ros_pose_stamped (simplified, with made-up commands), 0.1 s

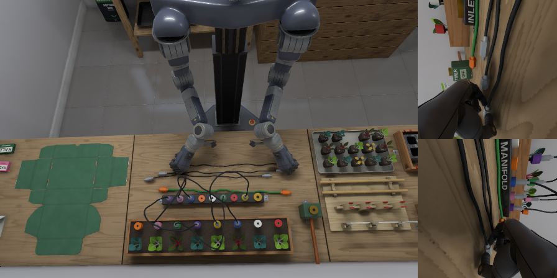R 399 -278 3, -10 -73 -68, 99 -8 -7, 7, tips 18 31 106, 18 64 108, 6 44 74, -10 40 66, -21 39 60. L 418 267 3, -4 73 -68, -100 0 6, 6, tips 17 -32 107, 18 -63 108, 6 -43 74, -10 -40 66, -21 -39 59. Base. Camera 734 -60 1143, -37 -4 -93, 2 100 -5
right_pose: {position: {x: 0.3990, y: -0.2781, z: 0.0027}, orientation: {x: 0.664, y: 0.631, z: -0.315, w: 0.248}}
right_gripper: {position: 0.0073}
right_thumb: {thumb_x: 0.0175, thumb_y: 0.0314, thumb_z: 0.1063}
right_index: {index_x: 0.0176, index_y: 0.0637, index_z: 0.1078}
right_middle: {middle_x: 0.0065, middle_y: 0.0436, middle_z: 0.0740}
right_ring: {ring_x: -0.0097, ring_y: 0.0399, ring_z: 0.0658}
right_little: {little_x: -0.0208, little_y: 0.0393, little_z: 0.0596}
left_pose: {position: {x: 0.4177, y: 0.2665, z: 0.0028}, orientation: {x: -0.638, y: 0.658, z: 0.303, w: 0.262}}
left_gripper: {position: 0.0061}
left_thumb: {thumb_x: 0.0172, thumb_y: -0.0319, thumb_z: 0.1068}
left_index: {index_x: 0.0177, index_y: -0.0627, index_z: 0.1080}
left_middle: {middle_x: 0.0065, middle_y: -0.0433, middle_z: 0.0739}
left_ring: {ring_x: -0.0095, ring_y: -0.0400, ring_z: 0.0659}
left_little: {little_x: -0.0211, little_y: -0.0392, little_z: 0.0593}
base: {forward: 0.0000, left: 0.0000, turn_left: 0.000}

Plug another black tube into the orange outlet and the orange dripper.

right_pose: {position: {x: 0.3968, y: -0.2782, z: 0.0002}, orientation: {x: 0.663, y: 0.632, z: -0.317, w: 0.245}}
right_gripper: {position: 0.0037}
right_thumb: {thumb_x: 0.0175, thumb_y: 0.0327, thumb_z: 0.1063}
right_index: {index_x: 0.0186, index_y: 0.0587, index_z: 0.1078}
right_middle: {middle_x: 0.0065, middle_y: 0.0436, middle_z: 0.0741}
right_ring: {ring_x: -0.0098, ring_y: 0.0399, ring_z: 0.0658}
right_little: {little_x: -0.0212, little_y: 0.0394, little_z: 0.0597}
left_pose: {position: {x: 0.4159, y: 0.2668, z: 0.0005}, orientation: {x: -0.637, y: 0.659, z: 0.305, w: 0.259}}
left_gripper: {position: 0.0025}
left_thumb: {thumb_x: 0.0172, thumb_y: -0.0339, thumb_z: 0.1068}
left_index: {index_x: 0.0177, index_y: -0.0577, index_z: 0.1080}
left_middle: {middle_x: 0.0065, middle_y: -0.0436, middle_z: 0.0732}
left_ring: {ring_x: -0.0096, ring_y: -0.0399, ring_z: 0.0658}
left_little: {little_x: -0.0209, little_y: -0.0393, little_z: 0.0594}
base: {forward: 0.0000, left: 0.0001, turn_left: 0.000}
